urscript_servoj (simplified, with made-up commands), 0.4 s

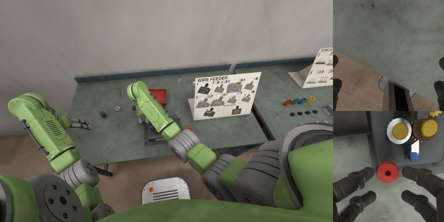R joints -32 11 41 52 133 131 -10, 499 63 127, -1 0 -100, -100 10 1, 36, tips 19 -26 147, 18 26 146, -18 25 146, -18 -26 146. L joints 34 -19 80 52 121 147 -154, 419 424 202, 0 0 -100, 49 -87 0, 126, tips 18 74 147, 18 -74 147, -18 -74 147, -18 74 147. Torso joints 847. Base. Head -8 58. Camera 102 -8 830, 52 -8 -85, -14 -99 0
right: servoj([-0.5562, 0.1943, 0.7096, 0.9031, 2.3159, 2.2789, -0.1745])
right: rq_move(183)
right: set_thumb([0.019, -0.026, 0.147])
right: set_index([0.018, 0.026, 0.146])
right: set_middle([-0.018, 0.025, 0.146])
right: set_ring([-0.018, -0.026, 0.146])
left: servoj([0.5890, -0.3377, 1.3916, 0.9049, 2.1107, 2.5597, -2.6815])
left: rq_move(0)
left: set_thumb([0.018, 0.074, 0.147])
left: set_index([0.018, -0.074, 0.147])
left: set_middle([-0.018, -0.074, 0.147])
left: set_ring([-0.018, 0.074, 0.147])
set_torso([0.847])
set_base([0.000, 0.000, 0.0000])
set_head([-0.1410, 1.0119])

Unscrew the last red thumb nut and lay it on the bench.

right: servoj([-0.5398, 0.2493, 0.6076, 0.9651, 2.3008, 2.2967, 0.4019])
right: set_thumb([0.019, -0.027, 0.146])
right: set_index([0.018, 0.026, 0.147])
right: set_middle([-0.018, 0.026, 0.146])
set_base([0.000, 0.000, -0.0001])
set_head([-0.1431, 1.0093])
